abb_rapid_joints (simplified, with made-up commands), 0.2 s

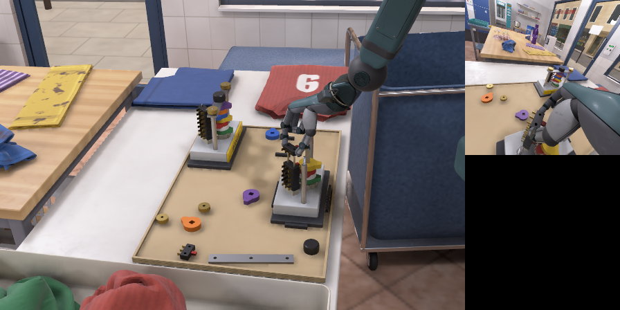R joints 58 19 140 -22 36, 328 -366 167, 40 3 -92, 8 -100 0, 21, tips 16 21 124, 15 70 125, 7 44 66. Torso joints 695. Base. Camera 932 547 805, -38 -77 -52, -88 48 -5
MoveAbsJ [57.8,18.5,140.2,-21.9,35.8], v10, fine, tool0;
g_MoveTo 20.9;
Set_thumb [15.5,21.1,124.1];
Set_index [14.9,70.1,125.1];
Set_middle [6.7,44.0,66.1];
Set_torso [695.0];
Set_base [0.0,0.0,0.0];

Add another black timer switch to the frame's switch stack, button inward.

MoveAbsJ [57.7,21.3,140.3,-25.2,35.3], v80, fine, tool0;
g_MoveTo 6.2;
Set_thumb [15.7,26.7,123.2];
Set_index [15.6,64.6,124.1];
Set_middle [6.7,44.0,66.2];
Set_base [0.1,0.0,0.0];
